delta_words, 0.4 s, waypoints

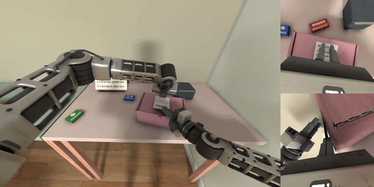R 120 334 325, -45 14 88, -5 98 -18, 0. L 128 320 427, 15 84 52, 96 0 -28, 16. Base. Head 14 36. Camera 1358, 0 59 81, 100 0 0

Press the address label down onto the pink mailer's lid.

R right 0 tipaway 0 close 1 L right 3 down 19 ccw 1 B500500500
